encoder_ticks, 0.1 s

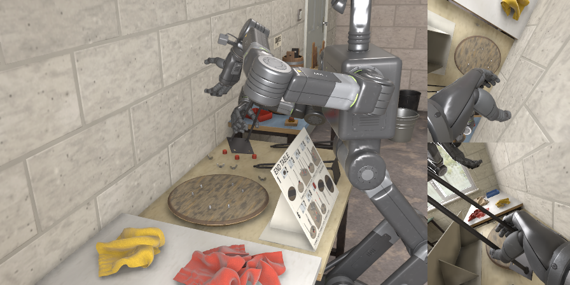R joints 0 38 14 101 111 -90 -8, 324 -253 244, -42 77 -49, 82 55 16, 36, tips 13 14 123, 20 69 124, 4 62 123, -13 70 121, -28 87 109. L joints 106 28 -78 115 76 -79 -141, 465 -27 498, 70 -68 -23, 2 -31 95, 77, tips 15 -1 124, 21 -93 125, 4 -93 125, -12 -94 122, -28 -95 107. Torso joints 331. Base. Camera 381 1360 818, 5 -93 -37, -100 -4 -4
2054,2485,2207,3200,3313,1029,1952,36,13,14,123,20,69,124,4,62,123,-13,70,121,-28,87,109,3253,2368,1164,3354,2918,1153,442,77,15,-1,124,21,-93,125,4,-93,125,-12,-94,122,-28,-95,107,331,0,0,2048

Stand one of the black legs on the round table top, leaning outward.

2102,2446,2163,3173,3328,1074,2044,18,18,52,113,20,50,120,4,59,122,-12,65,120,-27,83,110,3241,2349,1191,3308,3002,1143,473,77,15,-1,124,21,-93,125,4,-93,125,-12,-93,122,-28,-95,107,331,0,0,2048
